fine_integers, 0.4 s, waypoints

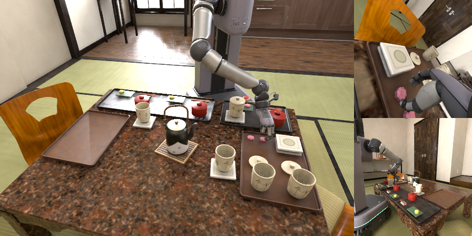R 540 -48 370, 0 0 -100, 99 -12 0, 39, tips 12 13 104, 20 65 105, 5 65 105, -8 34 55. Base. Camera 1159 -591 996, -79 20 -58, 26 97 -3
53976,-4794,36951,-23550,-20775,3,3942,1229,1319,10431,1950,6510,10502,534,6532,10492,-811,3363,5493,0,0,0

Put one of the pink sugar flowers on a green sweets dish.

53819,-4770,34289,-23553,-20771,1,4138,1229,1219,10431,1948,6528,10504,538,6579,10493,-813,3362,5502,2,5,0
